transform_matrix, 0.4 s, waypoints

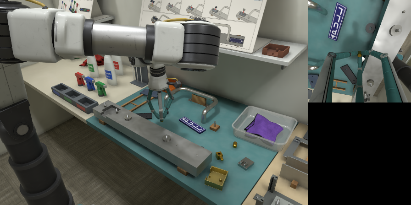R 480 -192 80, 0 0 -100, -96 29 0, 10, tips 0 -12 198, 10 6 199, -9 6 199. Base. Camera -146 -763 672, 61 59 -52, 66 -75 -8
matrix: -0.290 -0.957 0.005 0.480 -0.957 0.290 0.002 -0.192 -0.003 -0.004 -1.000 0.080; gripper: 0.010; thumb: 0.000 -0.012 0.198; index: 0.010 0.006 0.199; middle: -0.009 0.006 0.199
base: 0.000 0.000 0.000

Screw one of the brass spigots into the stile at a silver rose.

matrix: 0.029 -1.000 -0.004 0.422 -1.000 -0.029 -0.004 -0.099 0.004 0.004 -1.000 0.126; gripper: 0.000; thumb: 0.000 0.000 0.194; index: -0.007 -0.005 0.192; middle: 0.007 -0.005 0.192
